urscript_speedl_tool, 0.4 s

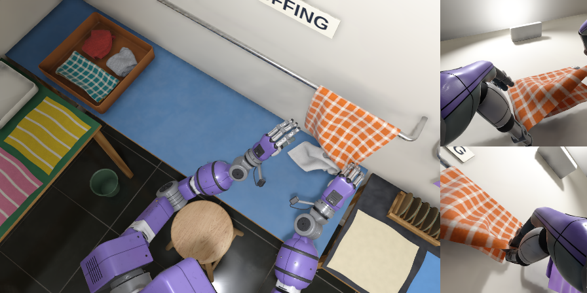R 409 1018 318, 65 27 71, 18 -96 20, 0, tips 15 39 125, 21 50 126, 5 49 126, -13 47 121. L 248 1050 441, 86 -11 49, 9 99 5, 93, tips 15 7 124, 21 -100 126, 4 -100 126, -13 -100 122. Base. Camera 2126, 1 93 35, 100 -1 0

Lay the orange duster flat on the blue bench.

speedl(in_tool([0.000, 0.000, 0.000, 0.00, 0.00, 0.00]), a=5) # right
rq_move(255) # right
set_thumb([0.000, 0.000, 0.000]) # right
set_index([0.000, 0.000, 0.000]) # right
set_middle([0.000, 0.000, 0.000]) # right
set_ring([0.000, 0.000, 0.000]) # right
speedl(in_tool([0.001, -0.007, 0.086, 0.39, 0.00, 0.00]), a=5) # left
rq_move(10) # left
set_thumb([0.000, 0.000, 0.000]) # left
set_index([0.000, 0.000, 0.000]) # left
set_middle([0.000, 0.000, 0.000]) # left
set_ring([0.000, 0.000, 0.000]) # left
set_base([0.000, 0.000, 0.000])
